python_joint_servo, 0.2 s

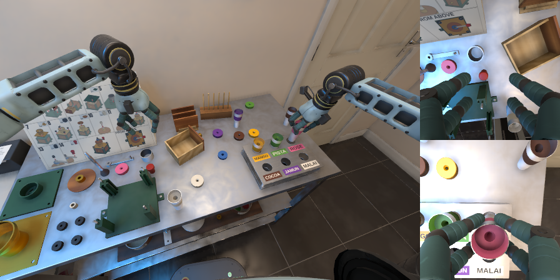R joints 77 72 -79 93 -96 77 -80, 522 -403 967, 21 3 -98, 18 -98 0, 10, tips 19 -14 129, 19 13 129, -19 18 130, -19 -18 130. L joints 93 33 -85 83 -89 96 -40, 532 145 1039, 0 0 -100, 0 -100 0, 48, tips 19 32 131, 19 -32 131, -19 -32 131, -19 32 131. Torso joints 723. Base. Head -8 50. Camera 130 -12 1419, 64 -9 -77, -14 -99 0
right.servo_j([1.349, 1.263, -1.383, 1.623, -1.681, 1.341, -1.394])
right.gripper.move(0.010)
right.move_thumb(0.019, -0.014, 0.129)
right.move_index(0.019, 0.013, 0.129)
right.move_middle(-0.019, 0.018, 0.130)
right.move_ring(-0.019, -0.018, 0.130)
left.servo_j([1.619, 0.576, -1.490, 1.455, -1.545, 1.679, -0.690])
left.gripper.move(0.048)
left.move_thumb(0.019, 0.032, 0.131)
left.move_index(0.019, -0.032, 0.131)
left.move_middle(-0.019, -0.032, 0.131)
left.move_ring(-0.019, 0.032, 0.131)
torso.move(0.723)
base.move(0.000, 0.000, 0.000)
head.move(-0.140, 0.871)

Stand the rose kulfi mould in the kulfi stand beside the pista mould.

right.servo_j([1.299, 1.228, -1.416, 1.585, -1.710, 1.293, -1.391])
right.gripper.move(0.000)
right.move_thumb(0.019, -0.011, 0.128)
right.move_index(0.020, 0.009, 0.128)
right.move_middle(-0.018, 0.003, 0.124)
right.move_ring(-0.018, -0.002, 0.123)
left.servo_j([1.620, 0.578, -1.490, 1.460, -1.545, 1.679, -0.687])
